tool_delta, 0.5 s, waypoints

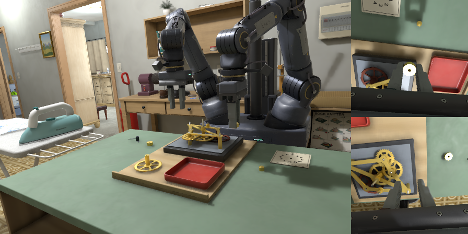R -5 152 848, 0 100 0, -84 0 54, 30. L 155 184 678, -1 100 0, -50 0 -86, 22. Base. Camera 311, -2 22 97, 100 8 0

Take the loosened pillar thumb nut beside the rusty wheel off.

R488410523500500500500 L584535534500501543478 B500500500
